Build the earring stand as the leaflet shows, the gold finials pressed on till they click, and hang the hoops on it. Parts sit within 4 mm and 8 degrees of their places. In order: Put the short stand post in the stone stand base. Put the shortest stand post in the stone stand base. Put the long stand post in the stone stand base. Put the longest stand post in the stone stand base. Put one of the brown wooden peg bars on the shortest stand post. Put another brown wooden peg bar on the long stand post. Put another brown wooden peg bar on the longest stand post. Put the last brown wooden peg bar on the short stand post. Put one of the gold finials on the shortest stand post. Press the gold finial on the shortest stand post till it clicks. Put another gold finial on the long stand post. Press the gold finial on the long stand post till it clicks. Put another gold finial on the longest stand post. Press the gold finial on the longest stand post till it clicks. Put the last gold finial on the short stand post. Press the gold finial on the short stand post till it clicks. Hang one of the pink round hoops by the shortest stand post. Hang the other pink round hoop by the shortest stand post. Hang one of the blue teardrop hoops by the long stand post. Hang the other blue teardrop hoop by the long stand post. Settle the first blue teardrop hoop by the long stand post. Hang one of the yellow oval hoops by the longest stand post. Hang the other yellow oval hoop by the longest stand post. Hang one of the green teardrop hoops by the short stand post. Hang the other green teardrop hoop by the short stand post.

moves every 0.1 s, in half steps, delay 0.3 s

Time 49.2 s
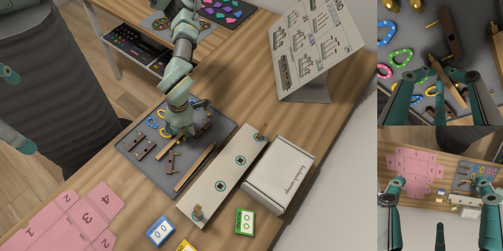C559 R430565286500600500586500551142t500418647i571541647m429541647e364517265 L490669340500600500576500435017t500517647i514491645m486492645e492599410

L509450495497518473500e504492496
L516452491497522467500
L523454487498524462500
L531454483499524460500
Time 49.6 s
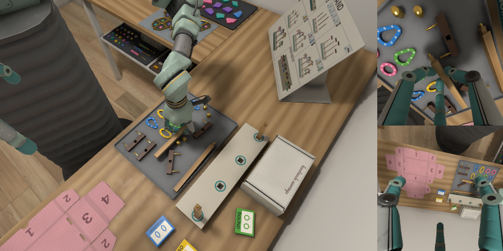C559 R430565286500600500586500551142t500418647i571541647m429541647e364517265 L490663340504600500574496433017t500517647i514491645m486492645e494596410

L536454480501524459500
L542454478501524459500
L545456475503524459500
L547458474503524459500
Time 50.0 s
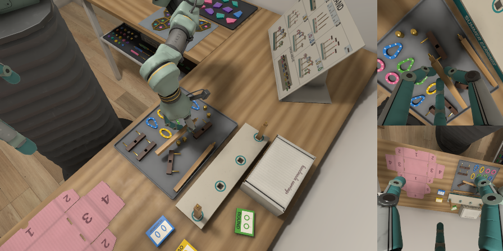C559 R430565286500600500586500551142t500418647i571541647m429541647e364517265 L495656338524597496562481424017t500517647i514491645m486492645e494595410

L547458474503524459500
L547460474506524459500
L549460474506524459500
L549462474506524459500
